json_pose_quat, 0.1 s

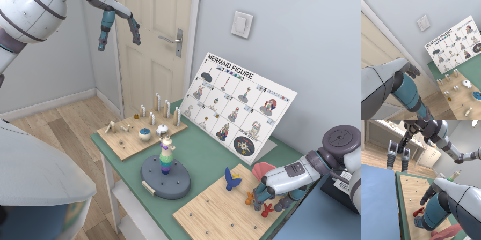R 693 -102 58, -5 4 -100, -77 63 7, 23, tips 22 28 153, 22 88 155, 9 55 92. L 636 562 330, 0 0 -100, -100 0 0, 119, tips 21 14 152, 30 -130 154, 6 -130 154. Camera 239 -167 609, 57 56 -60, 74 -67 8
{"right": {"position": [0.693, -0.102, 0.058], "rotation": [0.015, 0.428, -0.903, -0.031], "gripper": 0.023, "thumb": [0.022, 0.028, 0.153], "index": [0.022, 0.088, 0.155], "middle": [0.009, 0.055, 0.092]}, "left": {"position": [0.636, 0.562, 0.330], "rotation": [0.000, 0.707, -0.707, 0.000], "gripper": 0.119, "thumb": [0.021, 0.014, 0.152], "index": [0.030, -0.130, 0.154], "middle": [0.006, -0.130, 0.154]}}

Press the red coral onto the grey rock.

{"right": {"position": [0.694, -0.102, 0.049], "gripper": 0.009, "thumb": [0.023, 0.043, 0.150], "index": [0.024, 0.075, 0.152], "middle": [0.009, 0.055, 0.090]}}
